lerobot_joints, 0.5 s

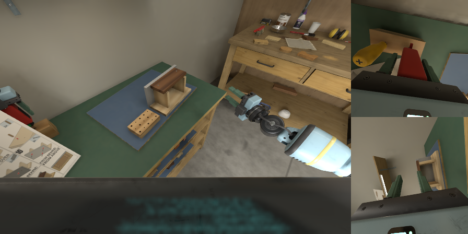R joints 40 58 -52 106 -67 -12 36, 560 -249 196, 87 49 1, 1 0 -100, 40. L joints 94 65 -90 48 91 -85 27, 458 662 156, 0 1 -100, 70 -71 -1, 64. Torso joints 512. Base. Head 0 50. Camera 97 0 582, 64 0 -77, 0 -100 0
{"right_j1.pos": 40.2, "right_j2.pos": 58.1, "right_j3.pos": -51.8, "right_j4.pos": 105.5, "right_j5.pos": -66.9, "right_j6.pos": -12.3, "right_j7.pos": 36.4, "right_grip.pos": 36, "left_j1.pos": 93.8, "left_j2.pos": 65.4, "left_j3.pos": -89.9, "left_j4.pos": 48.4, "left_j5.pos": 91.0, "left_j6.pos": -85.2, "left_j7.pos": 27.4, "left_grip.pos": 58, "t1.pos": 511.7, "forward.pos": 0.0, "left.pos": 0.0, "turn_left.pos": 0.0, "pan.pos": -0.1, "tilt.pos": 50.0}

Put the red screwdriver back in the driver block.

{"right_j1.pos": 39.9, "right_j2.pos": 57.8, "right_j3.pos": -51.7, "right_j4.pos": 105.2, "right_j5.pos": -67.2, "right_j6.pos": -12.1, "right_j7.pos": 36.6, "right_grip.pos": 36, "left_j1.pos": 105.4, "left_j2.pos": 64.5, "left_j3.pos": -90.3, "left_j4.pos": 46.5, "left_j5.pos": 87.6, "left_j6.pos": -96.3, "left_j7.pos": 26.4, "left_grip.pos": 58, "t1.pos": 512.7, "forward.pos": 0.1, "left.pos": -0.1, "turn_left.pos": 0.0, "pan.pos": 0.0, "tilt.pos": 50.0}
